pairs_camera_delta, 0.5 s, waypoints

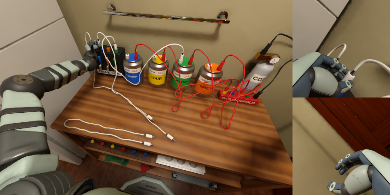R 644 8 362, 36 -80 47, 92 23 -31, 26, tips 12 20 104, 20 59 105, 5 58 105, -8 34 55. L -285 -323 723, 47 -64 60, 88 37 -30, 10, tips 14 -28 104, 20 -50 105, 5 -50 104, -8 -36 47. Base. Head 13 50. Camera 583, 0 -64 -77

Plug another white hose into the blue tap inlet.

R: position x=+0 y=+0 z=+1 rotation rx=+0.0 ry=+0.0 rz=+0.0 grip=-1 thumb thumb_x=+0 thumb_y=+0 thumb_z=+0 index index_x=+0 index_y=+0 index_z=+0 ring ring_x=+0 ring_y=+0 ring_z=+0 | L: position x=+0 y=+5 z=+7 rotation rx=-0.4 ry=-0.2 rz=+0.1 grip=-10 thumb thumb_x=+1 thumb_y=-20 thumb_z=-8 index index_x=-3 index_y=+12 index_z=-5 middle middle_x=+0 middle_y=+8 middle_z=-4 ring ring_x=+0 ring_y=+0 ring_z=+0 | base forward=+0 left=+0 turn_left=+0.0 | head pan=-0.1 tilt=+0.0
